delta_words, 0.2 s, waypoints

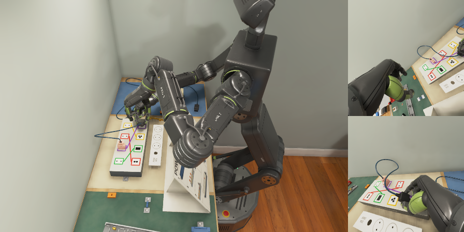R -159 885 864, -3 59 -81, -100 3 6, 9, tips 12 31 123, 15 66 125, 6 45 62, -10 43 56, -22 42 51. L -128 645 655, 9 97 -22, 100 -9 -2, 29, tips 15 -16 124, 15 -77 125, 6 -44 74, -9 -40 66, -21 -39 59. Base. Camera 1768, 0 70 72, 100 -1 0

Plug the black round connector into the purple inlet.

R right 0 close 9t509537482i508462480m500500500r499500500l501499501 L right 0t500500500i500500500m500500500r500500500l500500500 B500500500
